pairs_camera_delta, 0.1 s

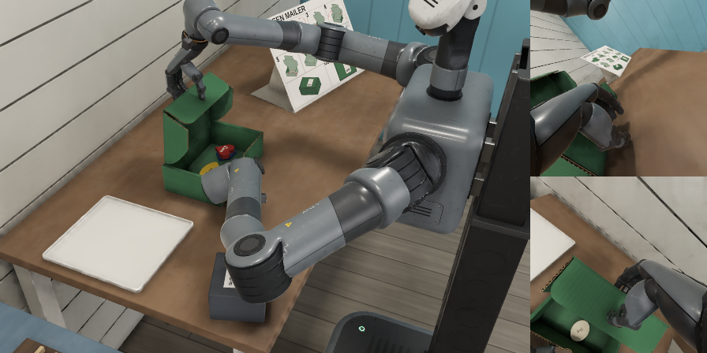R -187 -202 1399, 29 84 46, -87 3 50, 43, tips 16 17 123, 26 76 124, 6 76 125, -15 76 121. L -39 32 1413, 8 52 85, -23 84 -49, 35, tips 17 -21 124, 26 -72 125, 6 -73 125, -15 -73 121. Base. Camera 1682, 1 -80 -60

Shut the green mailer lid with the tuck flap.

R: position x=+14 y=+14 z=+4 rotation rx=+2.5 ry=-2.9 rz=+4.7 grip=-1 thumb thumb_x=+1 thumb_y=+1 thumb_z=+1 index index_x=+0 index_y=+0 index_z=+0 middle middle_x=+0 middle_y=-1 middle_z=+0 ring ring_x=+0 ring_y=+0 ring_z=+0 | L: position x=+0 y=+0 z=+0 rotation rx=+0.0 ry=+0.0 rz=+0.0 thumb thumb_x=+0 thumb_y=+0 thumb_z=+0 index index_x=+0 index_y=+0 index_z=+0 middle middle_x=+0 middle_y=+1 middle_z=+1 ring ring_x=+0 ring_y=+0 ring_z=+0 | base forward=+0 left=+0 turn_left=+0.0
